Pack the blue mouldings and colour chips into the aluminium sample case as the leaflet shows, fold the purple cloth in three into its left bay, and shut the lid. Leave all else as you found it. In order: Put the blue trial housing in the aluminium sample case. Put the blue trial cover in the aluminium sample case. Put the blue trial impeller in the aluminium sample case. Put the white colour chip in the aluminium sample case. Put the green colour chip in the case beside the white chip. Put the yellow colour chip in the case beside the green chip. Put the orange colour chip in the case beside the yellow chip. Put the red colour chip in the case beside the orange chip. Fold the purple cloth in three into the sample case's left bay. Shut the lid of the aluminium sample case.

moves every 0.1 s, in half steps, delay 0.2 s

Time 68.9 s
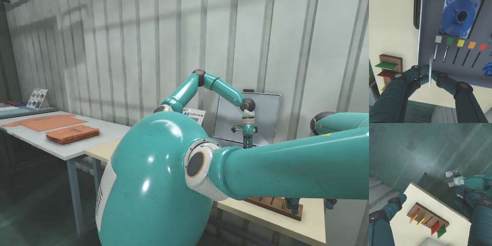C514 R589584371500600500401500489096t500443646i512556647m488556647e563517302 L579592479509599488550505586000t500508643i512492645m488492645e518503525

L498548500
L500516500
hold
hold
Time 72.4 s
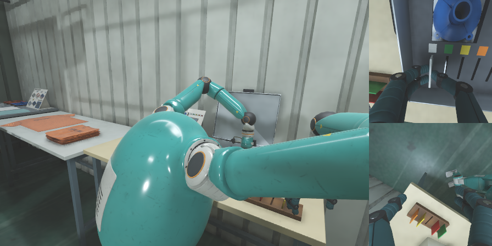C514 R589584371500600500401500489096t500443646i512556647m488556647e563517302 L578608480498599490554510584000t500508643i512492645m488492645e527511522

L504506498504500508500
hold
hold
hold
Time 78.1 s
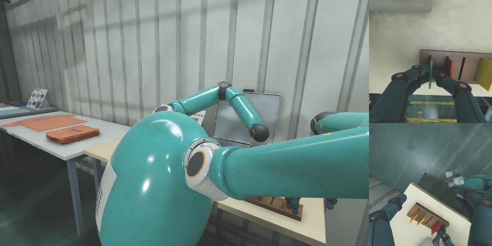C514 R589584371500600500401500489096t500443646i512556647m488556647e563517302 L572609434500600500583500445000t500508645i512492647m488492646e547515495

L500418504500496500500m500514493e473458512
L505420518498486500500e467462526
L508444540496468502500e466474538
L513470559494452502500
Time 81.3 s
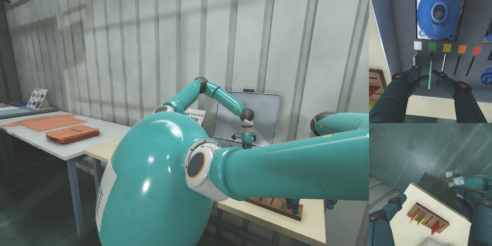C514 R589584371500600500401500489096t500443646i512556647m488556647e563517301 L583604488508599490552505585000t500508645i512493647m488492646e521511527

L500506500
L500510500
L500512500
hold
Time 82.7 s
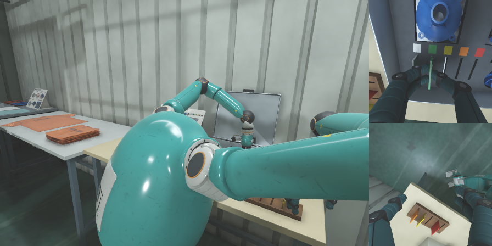C514 R589584371500600500401500489096t500443646i512556647m488556647e563517301 L582607488504600492552505585000t500508645i512493647m488492646e524512525

L506510496507500512500
L502506498504500506500
L500502498502500502500
L500500500
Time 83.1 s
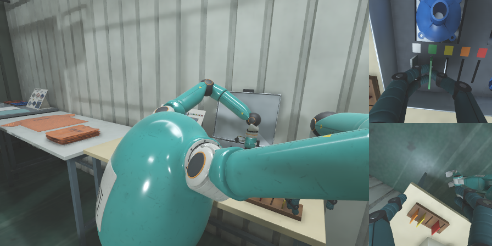C514 R589584371500600500401500489096t500443646i512556647m488556647e563517301 L583610488495600497552505585000t500508645i512493647m488492646e530514521

hold
Lt500486493i500513494m500512494
Lt500495498i500505498m500504498
L500498500t500501500i500499500m500499500
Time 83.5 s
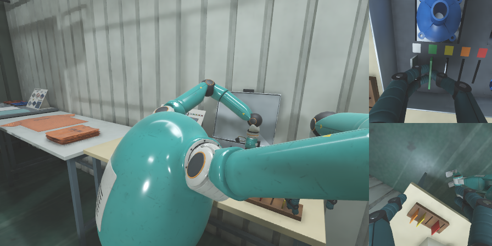C514 R589584371500600500401500489096t500443646i512556647m488556647e563517301 L583610488495600497552505585000t500508645i512493647m488492646e530514521

Lt500502500i500498500m500498500
Lt500503500i500497500m500497500
Lt500504500i500496500m500496500
Lt500506500i500494500m500495500
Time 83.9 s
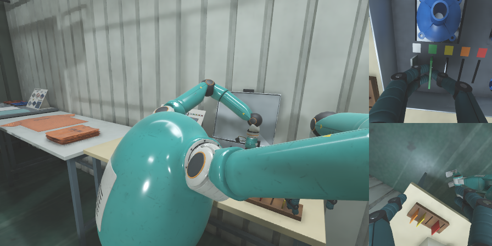C514 R589584371500600500401500489096t500443646i512556647m488556647e563517301 L583610488495600497552505585003t500510645i512491647m488490646e530514521

hold
hold
hold
hold
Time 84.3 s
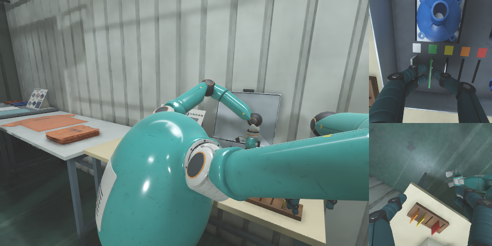C514 R589584371500600500401500489096t500443646i512556647m488556647e563517301 L583610488495600497552505585013t500516645i512485647m488485646e530514521

hold
L500496500
L500474500
L500452496500498500500
L505444476500486500500
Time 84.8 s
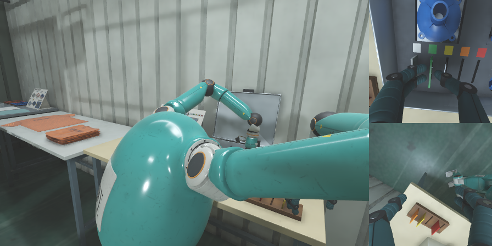C514 R589584371500600500401500489096t500443646i512556647m488556647e563517301 L583607488495600497552505585015t500516645i512484647m488485646e529513521

L509450451502470500500e506466468
L514470423502452500500e525466444
L518490403502440500500e538472428
L522498395502436500500e543478415
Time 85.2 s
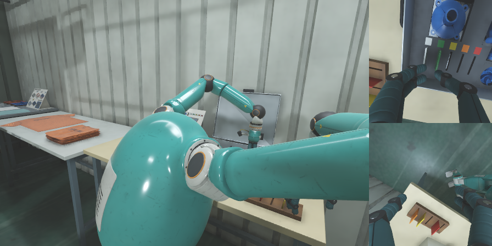C514 R589584371500600500401500489096t500443646i512556647m488556647e563518301 L585598478496600497532504595015t500516645i512484647m488485646e530506514

L520502395502434500500
L520500395502432500500
L520498393502432498500
L518500393502434498500
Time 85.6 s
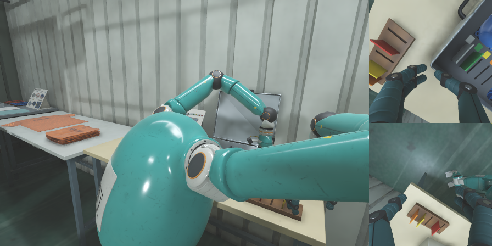C514 R589584371500600500401500489096t500443646i512556647m488556647e563518301 L590597454497600498482502598015t500516645i512484647m488485646e539502495

L520500395502434500500
L518500401502438500500e512498391
L514502405500442500500e494488362
L513514419500450498500e482494355
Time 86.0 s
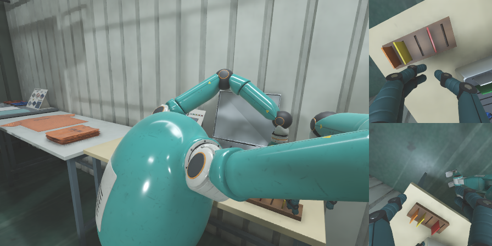C514 R589584371500600500401500489096t500443646i512556647m488556647e563518301 L594597432499600500438499578015t500516645i512484647m488485646e544501471

L512530433502460498500e482516371
L510528459500474498500e489520418
L505510486e494506468
L500502500
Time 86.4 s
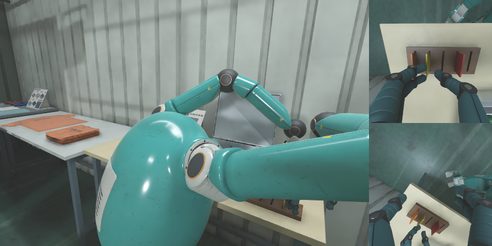C514 R589584371500600500401500489096t500443646i512556647m488556647e563518301 L597602417500600501417500556015t500516645i512484647m488485646e540503445

hold
hold
hold
L500514502
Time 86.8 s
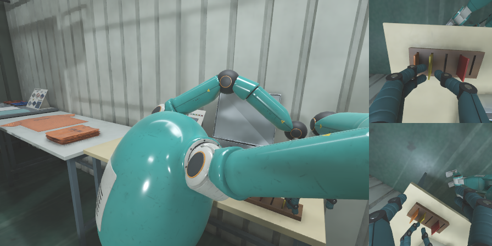C514 R589584371500600500401500489096t500443646i512556647m488556647e563517302 L597602417500600500417500555015t500516645i512484647m488485646e540503444

L500530504
L500536502
L500528500
L500516500500502500500
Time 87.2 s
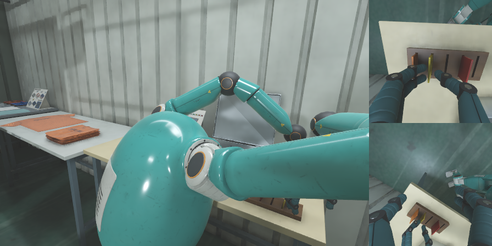C514 R589584371500600500401500489096t500443646i512556647m488556647e563517301 L597607418500600500417500555015t500516645i512484647m488485646e542505444

hold
hold
hold
hold
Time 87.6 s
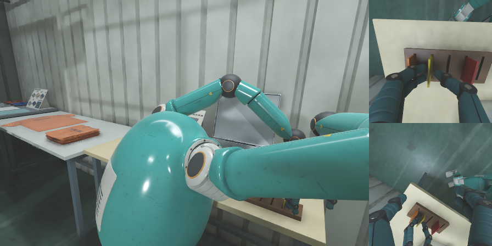C514 R589584371500600500401500489096t500443646i512556647m488556647e563517301 L597609418500600500417500556015t500516645i512484647m488485646e543506444

Lt500496500i500506499m500504500
hold
Lt500496500m500504500
Lt500496500i500505500m500504500
Lt500496500m500504500
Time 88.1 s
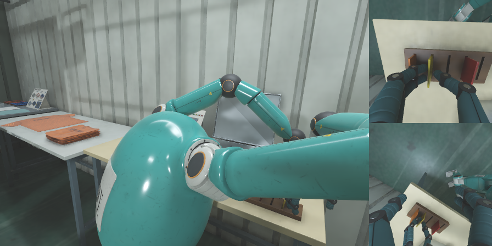C514 R589584371500600500401500489096t500443646i512556647m488556647e563517301 L597609418500600500417500556008t500513645i512489646m488488646e542506444

Lt500496500i500504500m500504500
Lt500501500i500500501m500505500
Lt500499500i500501500m500501500
L500500500t500492496i500506497m500505497
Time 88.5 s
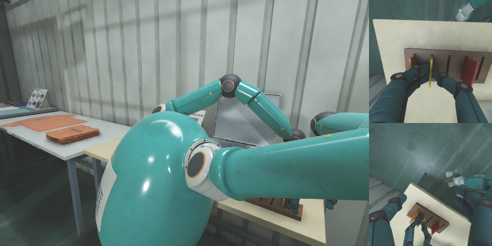C514 R589584371500600500401500489096t500443646i512556647m488556647e563517301 L597609418500600500417500556002t500510646i512492647m488491647e542506444

Lt500483492i500512494m500510495
Lt500479489i500516492m500515493
hold
L500488500m500515493
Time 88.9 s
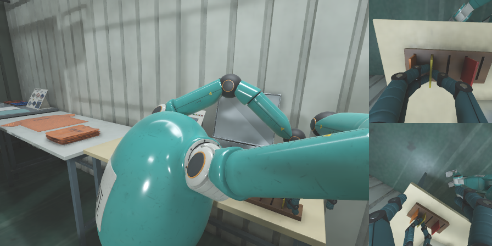C514 R589584371500600500401500489096t500443646i512556647m488556647e563517301 L597609418500600500417500556000t500509645i512493646m488493646e542506444

L500466500
L500440502
L500418504500502500500
L497420520500510500500
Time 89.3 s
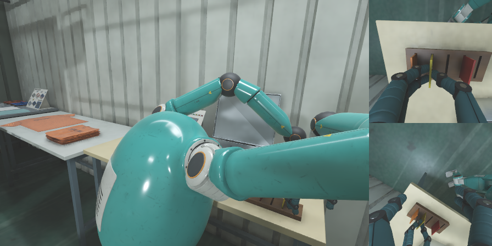C514 R589584371500600500401500489096t500443646i512556647m488556647e563517301 L597604418500600500417500556000t500508645i512493646m488493646e540502445

L495442544500524498500
L494468570500538496500
L493488591500550494500e494470597
L490498601500554494500e499482620
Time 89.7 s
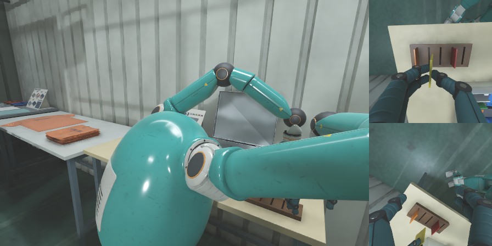C514 R589584371500600500401500489096t500443646i512556647m488556647e563517301 L596589425502600500425501566000t500508645i512493646m488493646e536493454

L490500605500556494500e498496634
L490498605500558494500e492510643
L490500605500556494500e486526645
L492500605500556494500e478530630
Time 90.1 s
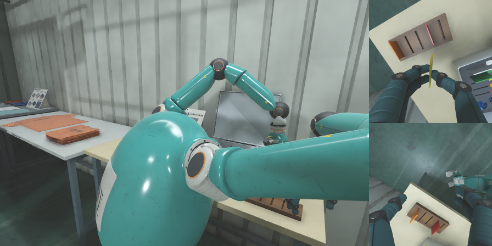C514 R589584371500600500401500489096t500443646i512556647m488556647e563517301 L594588446506600497459505591000t500508645i512493646m488493646e535491483

L492500605500556494500e468528610
L490500603500556494500
L490502603500556494500
L492500603500556494500
